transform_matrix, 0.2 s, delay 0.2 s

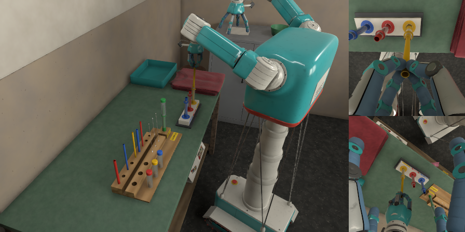R 359 -110 477, 0 0 -100, -19 98 0, 126, tips 0 -73 123, 72 0 123, 0 72 123, -72 0 123. L 489 37 287, -1 4 -100, 91 -42 -3, 5, tips 0 7 123, 10 0 123, 0 -11 123, -8 0 123. Base. Camera -255 1131 903, 51 -63 -59, -78 -63 -1
right matrix: -0.982 -0.187 0.002 0.359 -0.187 0.982 -0.004 -0.110 -0.001 -0.004 -1.000 0.477; gripper: 0.126; thumb: 0.000 -0.073 0.123; index: 0.072 0.000 0.123; middle: 0.000 0.072 0.123; ring: -0.072 0.000 0.123
left matrix: 0.422 0.906 -0.014 0.489 0.906 -0.422 0.040 0.037 0.030 -0.030 -0.999 0.287; gripper: 0.005; thumb: 0.000 0.007 0.123; index: 0.010 0.000 0.123; middle: 0.000 -0.011 0.123; ring: -0.008 0.000 0.123
base: 0.000 0.000 0.000

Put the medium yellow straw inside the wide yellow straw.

right matrix: -0.982 -0.188 0.001 0.359 -0.188 0.982 -0.004 -0.110 -0.001 -0.004 -1.000 0.477
left matrix: 0.422 0.906 -0.015 0.489 0.906 -0.421 0.040 0.038 0.030 -0.031 -0.999 0.211; gripper: 0.000; thumb: 0.000 -0.002 0.118; index: -0.008 -0.003 0.112; middle: 0.001 0.011 0.110; ring: 0.008 -0.003 0.113
